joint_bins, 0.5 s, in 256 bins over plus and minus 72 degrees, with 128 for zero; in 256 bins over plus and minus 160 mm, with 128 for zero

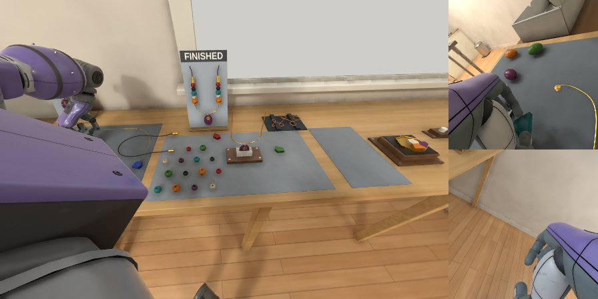R joints 153 78 -114 97 -118 88 -107, 506 -506 167, 0 0 -100, 56 -83 0, 16, tips 17 25 107, 17 69 108, 6 43 74, -10 40 66. L joints 64 100 -61 61 90 -103 147, 158 708 30, 0 0 -100, 100 10 0, 13, tips 17 -27 107, 18 -65 108, 6 -44 65, -10 -41 57. Torso joints 393. Base. Head 40 46. Camera 161 53 392, 54 45 -71, 64 -77 0

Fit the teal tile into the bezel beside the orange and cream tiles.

128 128 128 128 128 128 128 44 128 128 128 128 128 128 128 128 128 128 128 128 134 154 129 191 108 148 99 0 128 128 128 128 128 128 128 127 127 128 127 127 127 128 128 128 128 128
